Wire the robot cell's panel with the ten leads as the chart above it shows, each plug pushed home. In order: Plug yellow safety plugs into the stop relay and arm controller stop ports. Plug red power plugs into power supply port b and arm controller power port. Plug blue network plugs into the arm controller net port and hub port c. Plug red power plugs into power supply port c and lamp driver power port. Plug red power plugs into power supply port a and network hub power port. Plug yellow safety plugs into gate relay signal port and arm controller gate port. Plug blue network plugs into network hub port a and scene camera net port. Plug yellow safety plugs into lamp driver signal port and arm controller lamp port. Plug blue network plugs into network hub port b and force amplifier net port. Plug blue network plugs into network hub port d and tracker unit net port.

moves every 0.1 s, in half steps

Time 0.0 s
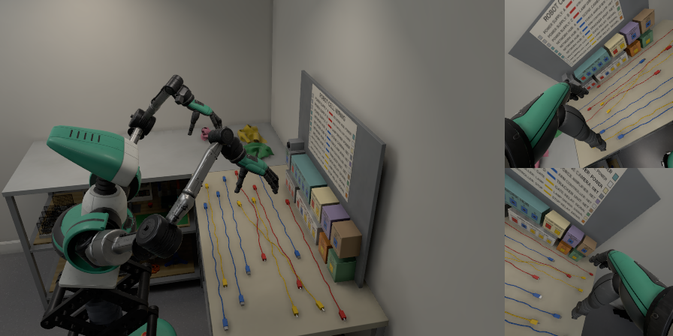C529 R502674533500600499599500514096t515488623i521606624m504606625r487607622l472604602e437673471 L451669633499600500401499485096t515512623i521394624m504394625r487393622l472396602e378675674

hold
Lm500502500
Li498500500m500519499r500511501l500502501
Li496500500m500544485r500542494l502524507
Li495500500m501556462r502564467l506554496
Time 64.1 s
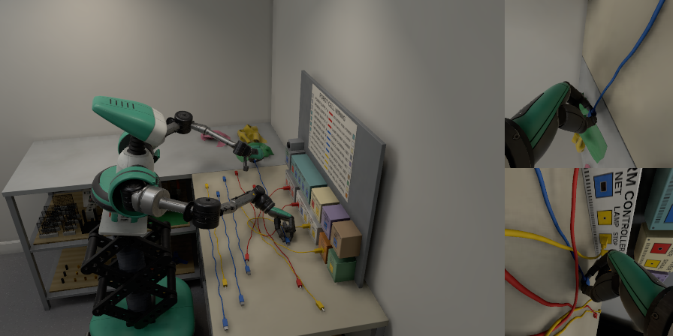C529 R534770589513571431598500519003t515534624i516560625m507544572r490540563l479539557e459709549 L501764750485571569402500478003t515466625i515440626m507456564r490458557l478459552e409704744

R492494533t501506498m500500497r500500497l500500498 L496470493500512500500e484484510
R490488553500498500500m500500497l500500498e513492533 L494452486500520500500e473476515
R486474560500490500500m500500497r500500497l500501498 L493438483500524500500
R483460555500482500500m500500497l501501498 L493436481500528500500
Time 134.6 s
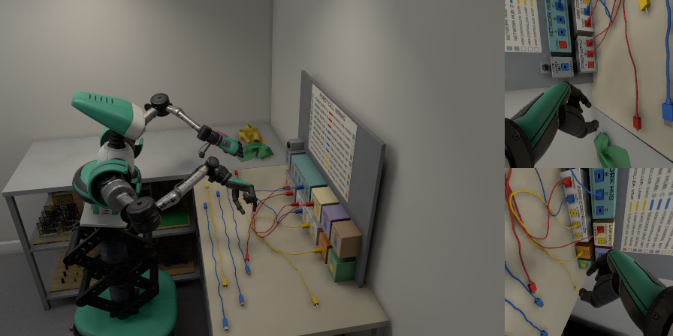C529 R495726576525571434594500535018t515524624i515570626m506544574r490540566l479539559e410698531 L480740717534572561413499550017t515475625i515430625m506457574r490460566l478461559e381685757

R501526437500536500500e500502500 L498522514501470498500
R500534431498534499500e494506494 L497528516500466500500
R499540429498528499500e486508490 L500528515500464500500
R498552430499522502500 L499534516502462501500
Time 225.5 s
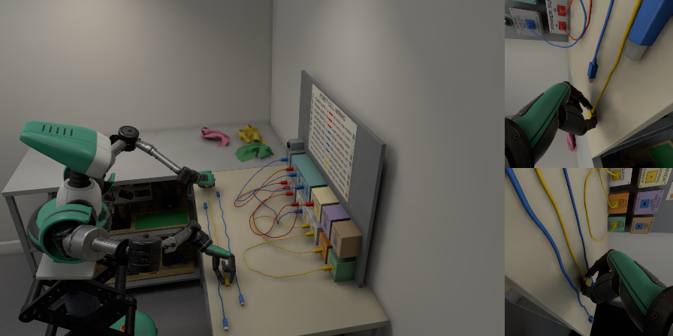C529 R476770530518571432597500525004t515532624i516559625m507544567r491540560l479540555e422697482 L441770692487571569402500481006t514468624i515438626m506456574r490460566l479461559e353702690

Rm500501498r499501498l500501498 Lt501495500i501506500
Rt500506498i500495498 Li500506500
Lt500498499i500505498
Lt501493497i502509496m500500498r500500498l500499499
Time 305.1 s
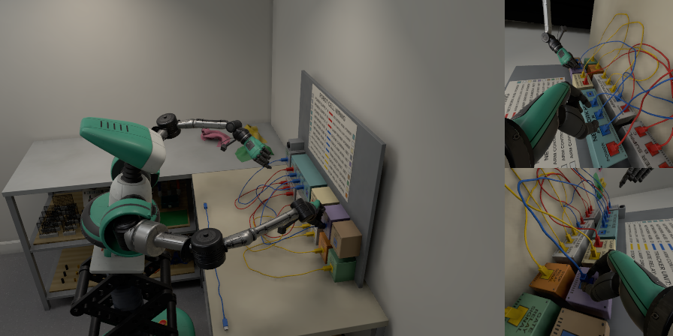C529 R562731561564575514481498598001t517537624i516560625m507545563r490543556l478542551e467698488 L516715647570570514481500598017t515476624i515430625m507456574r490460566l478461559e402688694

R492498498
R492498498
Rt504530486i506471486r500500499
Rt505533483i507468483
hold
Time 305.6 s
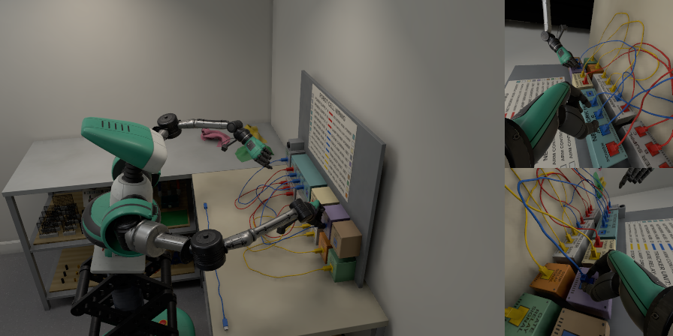C529 R562731561564575514481498598001t515537624i516561625m507545563r490543556l478542551e467698487 L516715647570571514481500598017t515476624i515430625m507456574r490460566l478461559e402688694

Rt504525489i505475489
R498498499t501509497i501491497
R502500501t500499500i500501500
R504500499t500499500i500501500
R503500499t500498500i500501500
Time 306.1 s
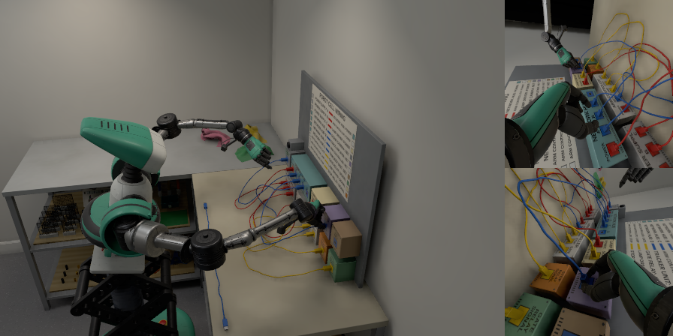C529 R562731560564575514481498598004t516535624i515563625m507545563r490543556l478542551e467698488 L516715647570570514481500598017t515476624i515430625m507456574r490460566l478461559e402688694

R492496498t500498500i500501500
R478492495t500492500i500505500m500500502r500499502l500499501e486488477
R458482493t500490500i500509500r500499504e475482461
R437474488i500507500m500499505l501498505e466480447
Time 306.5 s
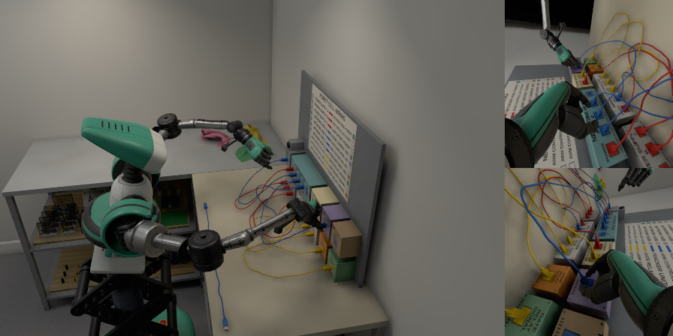C529 R558730560564575514481498598012t515529624i515568625m507545564r490542557l478541551e465696483 L516715647570571514481500598017t515476624i515430625m507456574r490460566l478461559e403688694

R416470486i500502500m499500506r500498506l500499504e454482435
R405472482i500498500m499500506r500500504l501499506e448484433
R409472484m500500505r500501503
R425474487m500500502r500500502l501499503
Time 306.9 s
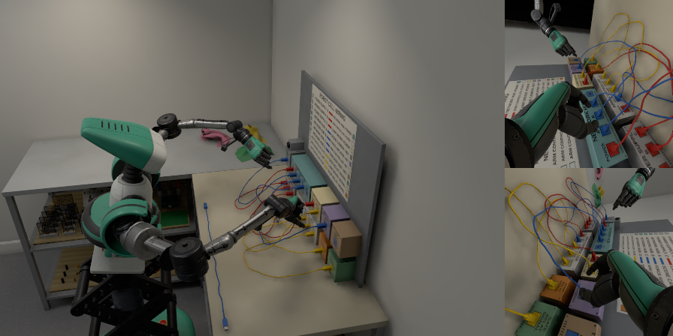C529 R538723556565575514481498598017t515525624i515570625m506545571r490542563l479540558e452693468 L516715647570570514481500598017t515476624i515430625m507456574r490460566l478461559e402688694

R452482493m500500502r500500502
R478490497m500500502l500500501
Rr500499501l500500501
R498500499r500499501
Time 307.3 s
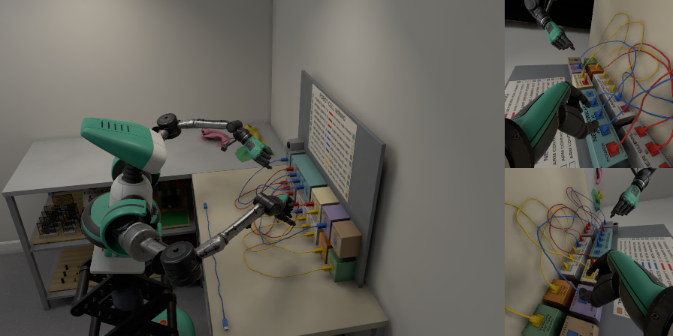C529 R534721555564575514481498598017t515525624i515569625m506544573r490541565l479539559e451693466 L516715647570571514481500598017t515476624i515430625m507456574r490460566l478461559e402688694

Rm500499501
hold
hold
B493499500
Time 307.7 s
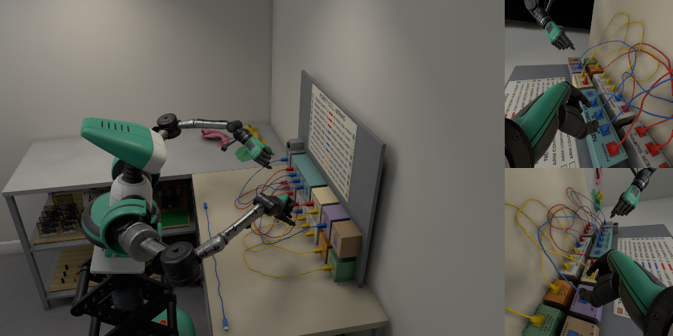C529 R533721555564575514481498598017t515525624i515569625m506544574r490540566l479539560e451693466 L516715647570570514481500598017t515476624i515430625m507456574r490460566l478461559e402688694

B480497500
B465494500
B454492500
B445491500
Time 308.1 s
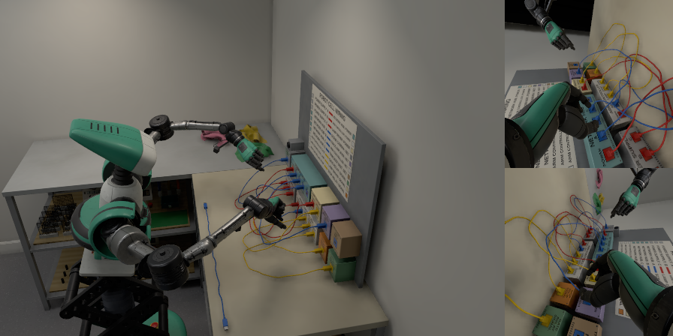C529 R519721549564575514481498598017t515525624i515569625m506544574r490540566l479539560e433693459 L501715641570571514481500598017t515476624i515430625m507456574r490460566l478461559e385688687

B439491499
B438490499
B441490500
B447491500
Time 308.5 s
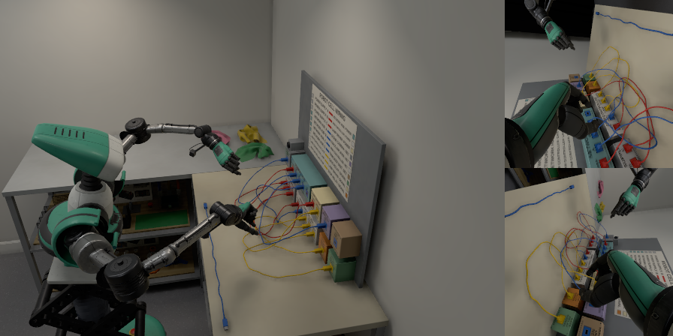C529 R497721541564575514481498598017t515525624i515569625m506544574r490540566l479539560e415693452 L480715633570570514481500598017t515476624i515430625m507456574r490460566l478461559e367688680

B456493500
B469495500
B484498500
hold
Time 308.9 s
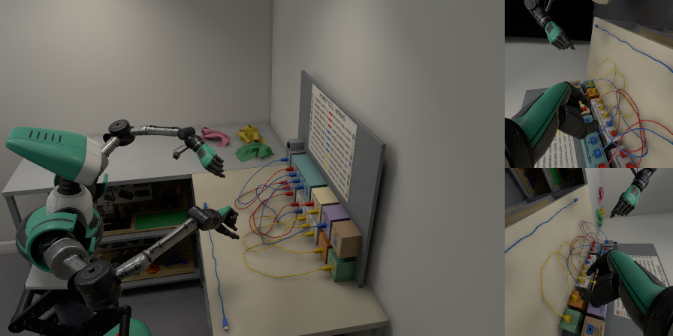C529 R483720536565575514481498598017t515525624i515569625m506544574r490540566l479539560e402693447 L466714628570570514481499598017t515476624i515430625m507456574r490460566l478461559e354688675

hold
hold
hold
hold
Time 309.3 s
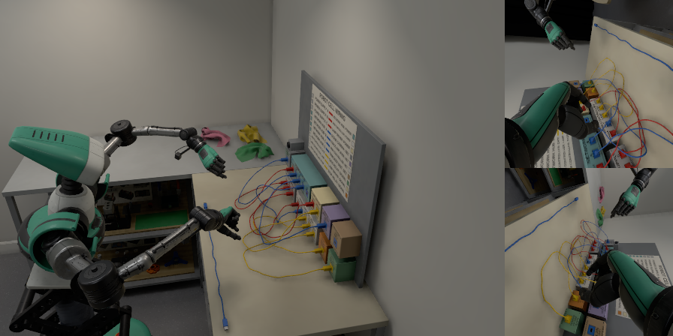C529 R485721536564575514481498598017t515525624i515569625m506544574r490540566l479539560e402693448 L468715628570571513481500598017t515476624i515430625m507456574r490460566l478461559e354688675

hold
hold
R503502499500502500500 L501502503500498500500
R499500496500504500500 L497502501500496500500
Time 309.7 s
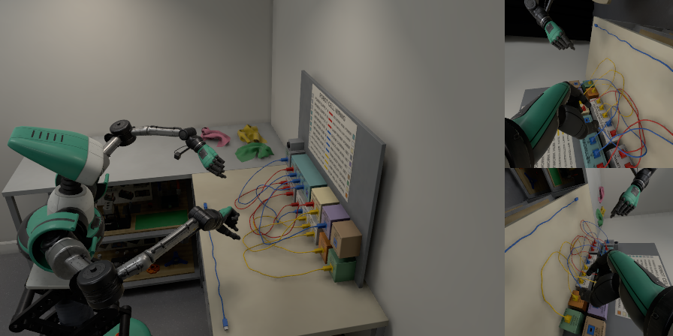C529 R485721536564575513482498598017t515525624i515569625m506544574r490540566l479539560e401693447 L467715628570570514481500598017t515476624i515430625m507456574r490460566l478461559e354688675

R494502486500512500500 L490506505500488500500
R491506474500520500500 L484512510500480500500
R491510463498528499500 L479520514500472500500
R490510459498532499500 L478524516500466500500
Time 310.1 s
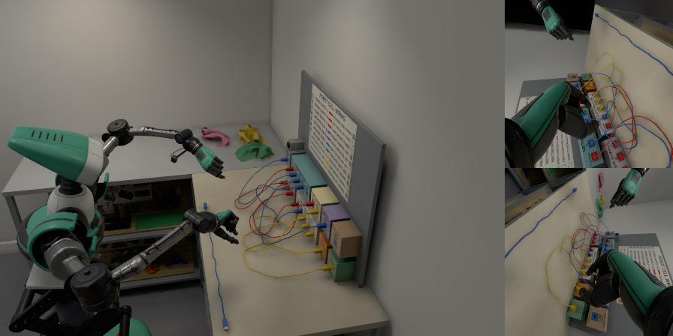C529 R484723531566575505495498600017t515525624i515569625m506544574r490540566l479539560e398693444 L465718631567571523468500595017t515476624i515430625m507456574r490460566l478461559e350688676

R489514457498536499500 L476526517500462500500
R489516455498538499500 L476528517500462500500e478492504
R491518455498538499500 L478528518500462500500
R490520457498538499500 L480528517500462500500
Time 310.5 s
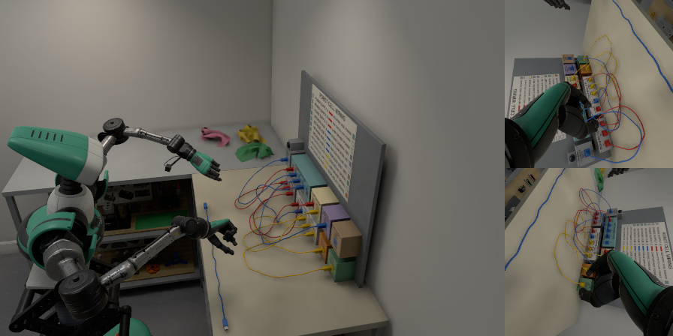C529 R482726521565575486521499598017t515525624i515569625m506544574r490540566l479539560e393695440 L459724635559570540444499583017t515476624i515430625m507456574r490460566l478461559e346687677

R490520457498538499500 L480532517500462500500
R492520458498538499500 L480532517500462500500
R492524458498536499500 L482532517500460500500
R492526458498536499500 L483532515500460500500
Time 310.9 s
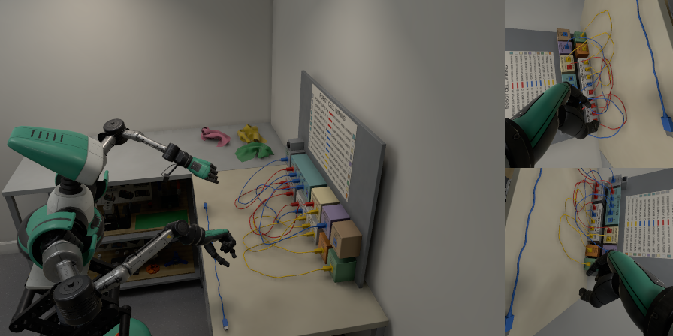C529 R480730511560574469546500589017t515525624i515569625m506544574r490540566l479539560e390697438 L455730639545571554424499564017t515476624i515430625m507456574r490460566l478461559e346688678

R492526458498538499500 L483534514500462500500
R494526460496538499500 L483534514500462500500e524492491
R495528463496538499500e505496504 L485536514500462500500e529488488
R494532465498538499500 L487536515500462500500
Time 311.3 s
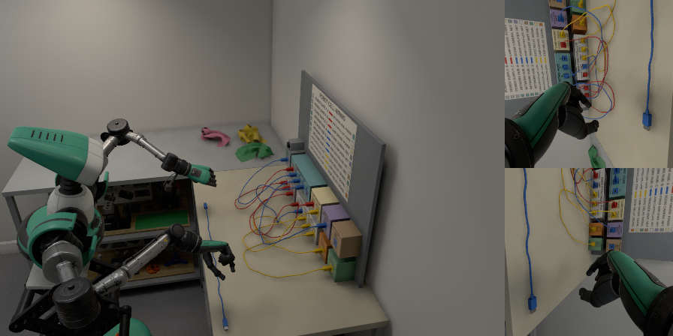C529 R478736502549573453568501573017t515525624i515569625m506544574r490540566l479539560e389698437 L451738643529571565409500541017t515476624i515430625m507456574r490460566l478461559e351687676

R494530465499538497500 L488536513500462500500
R494536465498536499500 L488538511500462500500
R496538467498536499500 L490538512500462500500
R497542470498538499500 L491542510500462500500
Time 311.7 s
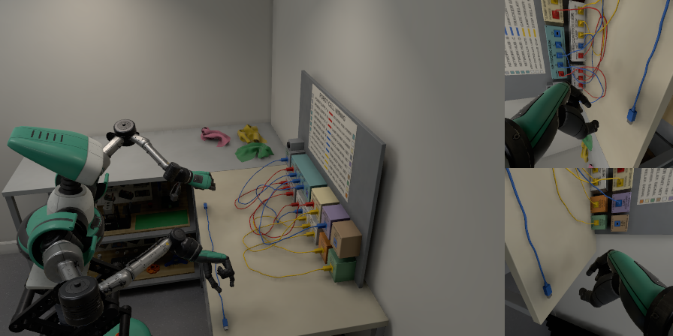C529 R477743494536572441585500552017t515525624i515569625m506544574r490540566l479539560e392698439 L448746646511571570401500515017t515476624i515430625m507456574r490460566l478461559e359687673

R496546472496538499500 L491544510500462500500
R498550472496536499500 L493548510500464500500e548506475
R497556476498530499500 L493552508499470502500e545506477
R498562479498524499500 L494554506499476502500
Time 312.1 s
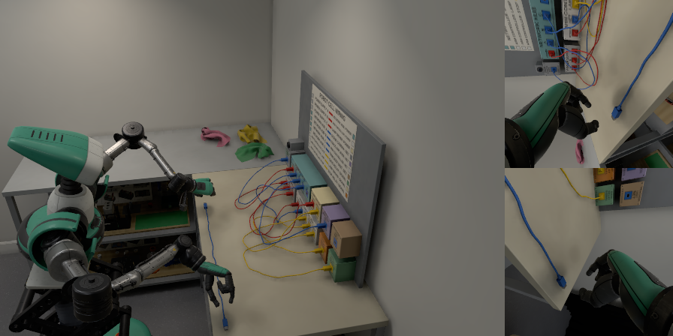C529 R476754488520571433596500529017t515525624i515569625m506544574r490540566l479539560e398699443 L445756648493571570401500489017t515476624i515430625m507456574r490460566l478461559e368689668

R498560485500514500500e520506517 L494550505500484500500
R499550491500506500500e510506507 L496542505
R497530495500502500500 L497528503500498500500
R497516497 L497514501
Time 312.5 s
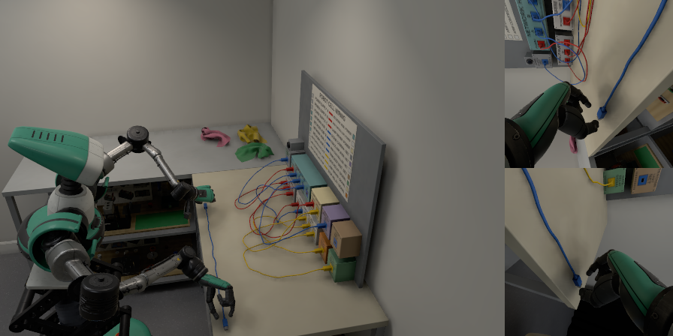C529 R475764486516571431598500522017t515525624i515569625m506544574r490540566l479539560e400701445 L444765649487571569402500482017t515476624i515430625m507456574r490460566l478461559e372693667

hold
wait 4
R498500499 L498500499
hold
hold
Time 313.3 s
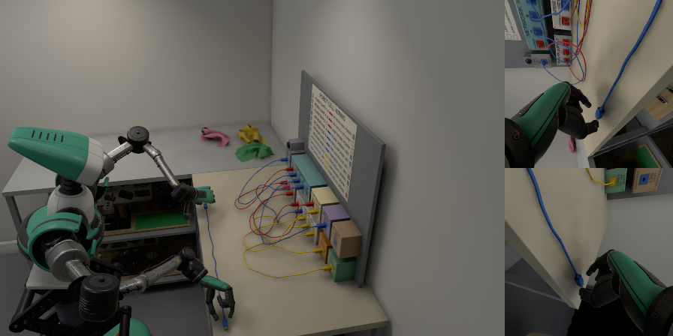C529 R475765486516571431598500522017t515525624i515569625m506544574r490540566l479539560e400701445 L444765649487571569402500482017t515476624i515430625m507456574r490460566l478461559e372693667

hold
R500500500
R502504501 L500504500500498500500
R504510499500502500500 L501512498500496500500
R504518499 L501518496500496500500
R504522501500502500500 L501522496
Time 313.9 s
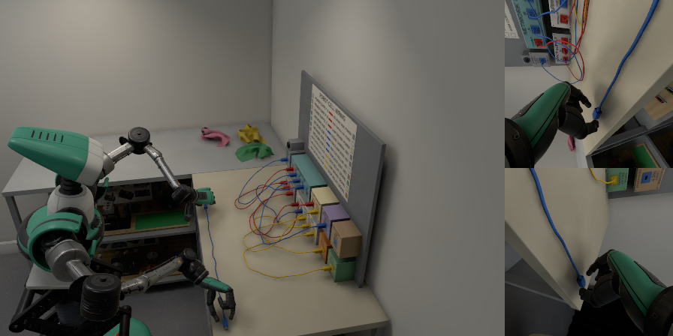C529 R476767485515571431598500521017t515525624i515569625m506544574r490540566l479539560e401702446 L444767649486571569402500480017t515476624i515430625m507456574r490460566l478461559e374694666

R502520501 L501520498500498500500
R502512501 L499514497e504518499
R500506500 L498506499e499520504
Rt500500501 L498506499500500500500e496512505
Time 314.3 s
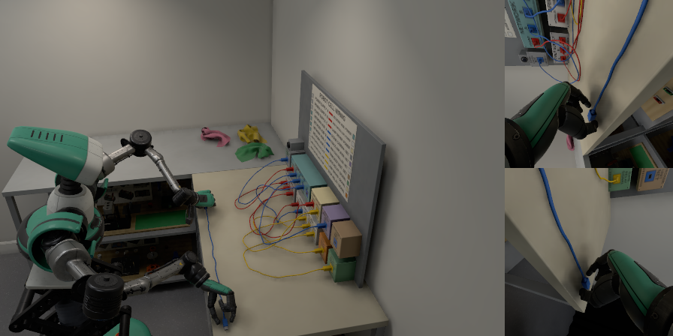C529 R476770486515571431598500521017t515525624i515569625m506544574r490540566l479539560e402702447 L444770648485571569402500479017t514475624i514430625m507456574r490460566l478461559e375697666

Li501501500e499508502
Rt501499501 Lt502501501i501502500
hold
Rt501503500i500498500 Lt502499501i501504500
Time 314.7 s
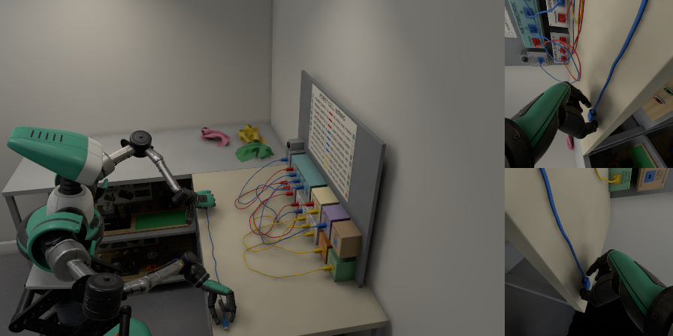C529 R476770486515571431598500521016t514525625i515569625m506543574r490540566l479539560e402703447 L444770648486571569402501479017t514475624i515430626m507456574r490460566l478461559e375698666

R499502497t501506500i500496500 L498502499t502495500i501506500
R499500496 L497500497
R499498496t502506500i501495500 Lt502494500i501507500
R499498497500502500500t501505500i500495500 L499500497t501495500i501507500
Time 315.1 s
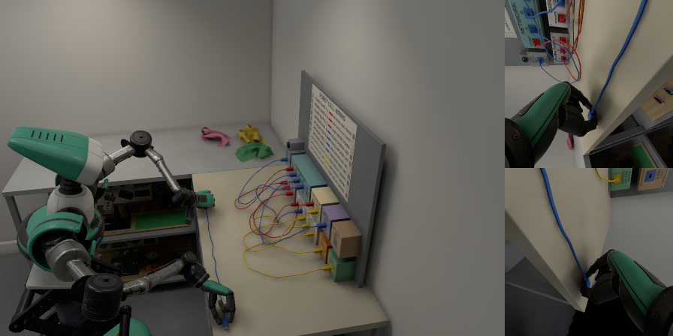C529 R476770485515571431598500521009t514531625i515566625m506543574r490540566l479539560e402703446 L444770648485571569402500479010t514470624i515435626m507456574r490460566l478461559e375698666

R501500498t501505500i501495500 Li501507500
Rt500505500i500495500 Lt501495500i501508500
R500500500t501505500i501495500 Lt500495500i501508499
Rt500501500i500498500 Lt500498500i501507499
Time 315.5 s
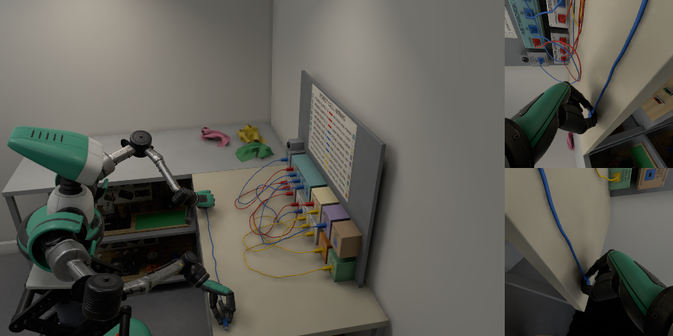C529 R476770485514571431598500520003t514535625i515562626m506543574r490540566l479539560e402703446 L444770647485571569402500479004t515467625i515440627m507456574r490460566l478461559e375698666

Rt501506498i501493498l500500499 Lt500495498i501508497m500500499
Rt502511496i502488496m500500497r500500497l501500497 Lt501489496i502513495m500500497r500500497l501499498
R500500500t501509497i501491497 Lt502484494i503517493
R499492502500496500500t501507498i501493498m500500497r500500497 L498494499500504500500m500500497r500500497l501499497
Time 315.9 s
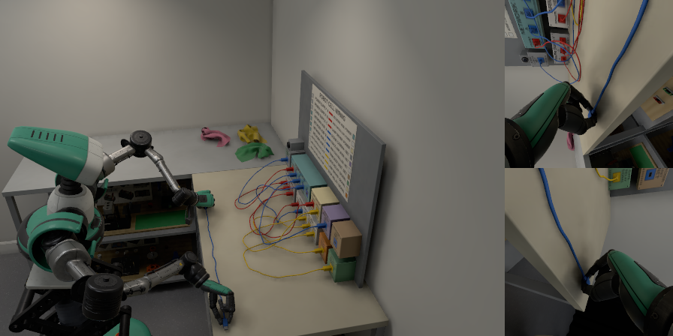C529 R476770485514571431598500520002t515535624i515561626m507544571r490540563l479539557e402703446 L444770647486571569402500479002t515466624i516442626m507456572r490460563l479460558e375698666

R499482502500490500500m500500497r500500497l501500498 L499482497500510500500t502484495i503517494m500500497r500500497l500500498
R496460505500480500500m500500497l500500498 L500460494500520500500t501486496i502514495m500500497r500500497l500500498
R496444507500472500500m500500497r500500497l500500498 L499444491500528500500t501491497i502510497m500500497r500500497l500500498
R494438511500466500500m500500497r500501497l500501498 L499436489500534500500t501493498i501508498m500500497r500500497l500499498
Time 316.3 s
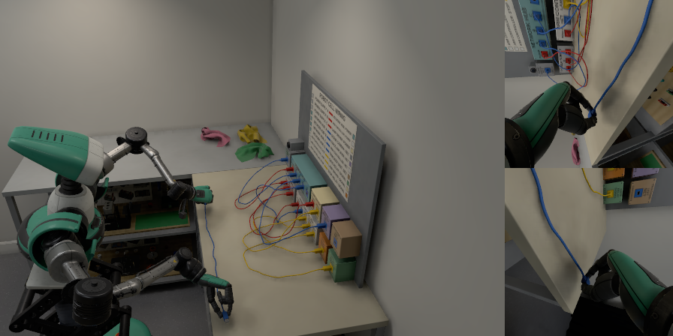C529 R476761487525571434594500535002t515535624i515561626m507544568r490540560l479539555e397702442 L444761646497571571400500495003t515467624i516442626m507456568r490460560l479460555e369695669

R494440511500464500500m500500497 L499438489500538500500m500500497l500499498e448476526
R494442511500462500500t501509497i502491497m500500497r500501498l500501498 L499440489500540500500m500500497r500499498l500499498
R496444511500462500500t501511496i502489496m500500497r500501498l500501498 L500444487500540500500t501491498i502510497m500500497l500499498
R498448514500462500500t501512496i502488496 L502448486500538500500t501489497i502512496r500499499
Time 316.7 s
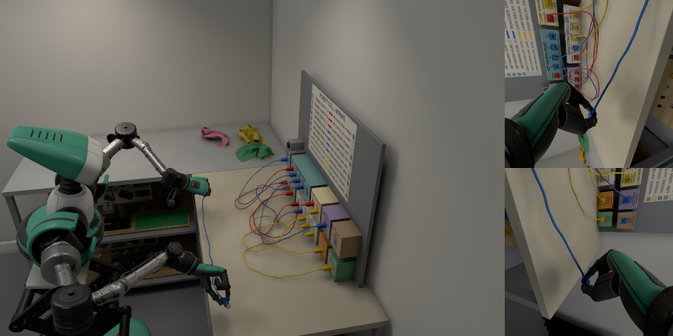C529 R475749489542571443581500559002t515535624i516560625m507544564r490541557l478541552e387702435 L445749643517571569403500524003t515467624i516442626m507456565r490459558l478459552e358691675

R500448515500462500500t502514495i502487495m500501498l500501499 L504446487500538500500t501487496i502513495m500499498r500499499
R499448516500460500500t501515495i502485495r499501499l500501499 L505446485500540500500t501486495i502515494l500500499
R498450518502460501500 L505450483500540500500t502484495i503516494r499499499
R500452521502462501500 L509452480500538500500t502483495r499499499
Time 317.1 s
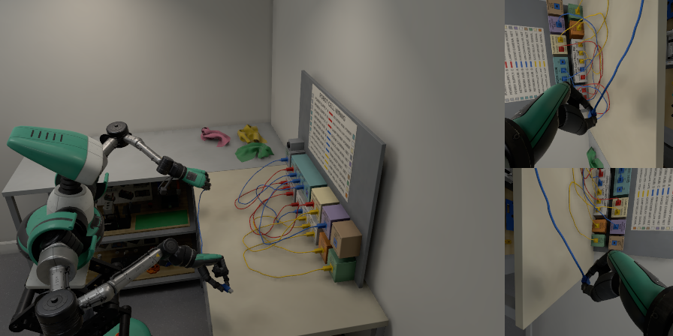C529 R476739494556571457561500579002t514536624i516560625m507545563r490542556l478542551e379703432 L447738639535570562413500550003t515467624i516442626m507455563r490458557l478458551e348692678

R501452523500462500500t502515495r500501499 L511452478500538500500
R502454528500462500500 L514454475498540499500r500499499e479492502
R503456530500462500500 L515456473498540499500
R504460533501462498500 L515460471500540500500
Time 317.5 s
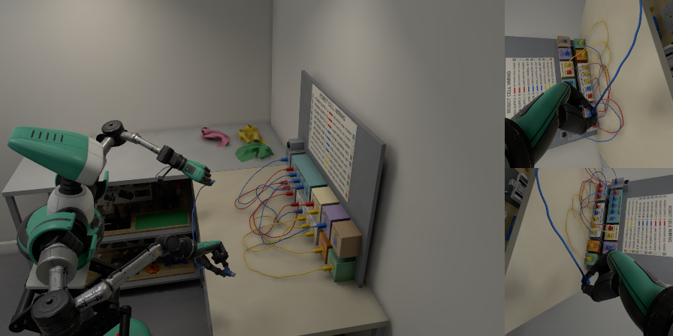C529 R477729500566571473537501593002t515536624i516560625m507545563r490543556l478542551e378703432 L451729633551571549431500572003t515466624i517442626m507455563r490457556l478458551e343690679

R506464535501460498500 L518464470500540500500
R508468540500460500500 L523468467500540500500
R510474543500462500500 L525474466500538500500
R511480543500462500500e529474515 L529480463500540500500e514494496
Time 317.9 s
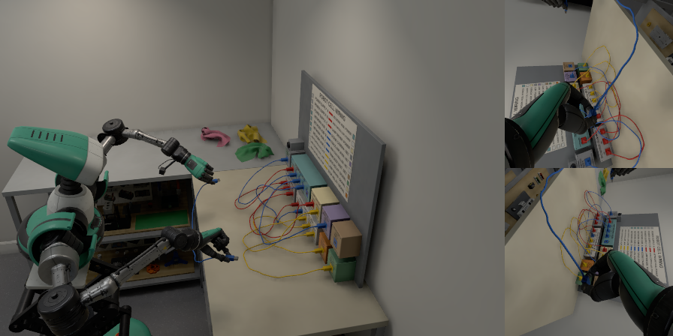C529 R478723510570571493510500600002t515536624i516560625m507545563r490543556l478542551e382701433 L456723626563571533454500589003t515466624i517442626m507455563r490457556l478458551e345688678

R513484544500462500500 L530484463500540500500e531488489
R520488548502464501500e541474523 L535490461500536500500
R523498553502468501500 L542496459500532500500
R527514553500476500500 L546514462500524500500
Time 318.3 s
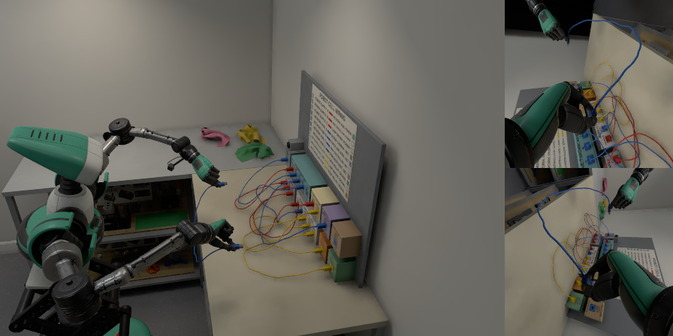C529 R482722521570571510486500599002t515536624i516560625m507545563r490543556l478542551e390695438 L464722617568571517477499597003t515466624i517442626m507455563r490457556l478458551e354686675

R531512548500486500500t502512496i502487496 L546514466498514499500
R523510533500494500500t502511496i502489496 L532510479498506499500
R509506518t501506498i501494498 L516504488t503487496i502514495
R501500504r500500501 L504500495t502492497i501510497m500500499
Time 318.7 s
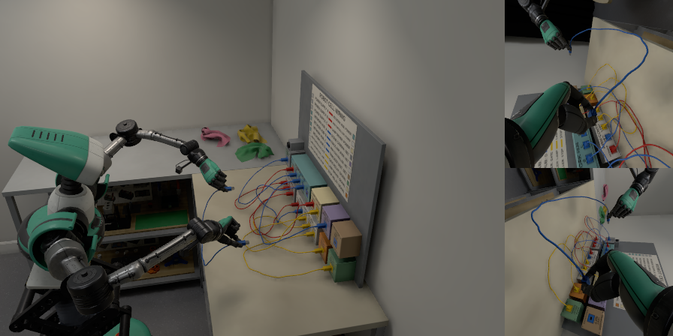C529 R487724527569571513481500598003t515535624i516561625m507545563r490543556l478542551e397693443 L470724613569571513481500598003t516466624i517442626m507455563r490457556l478458551e361687672

Rm500500501l501500501 Lt502493498i500508498
Ri501493498 Lm500501501r500500501
Li501508497l501500501
hold
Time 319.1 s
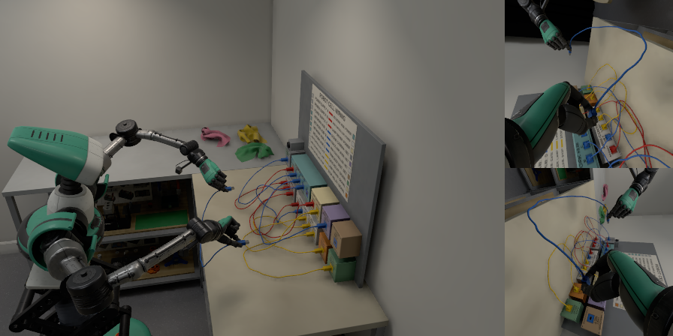C529 R487724527569571513481500598003t515535624i516561625m507545564r490543557l479542552e397693443 L470724613569571513481500598003t516467624i516442626m507456564r490457557l478458552e362687672

hold
hold
B502499500
R500500500 B508498500
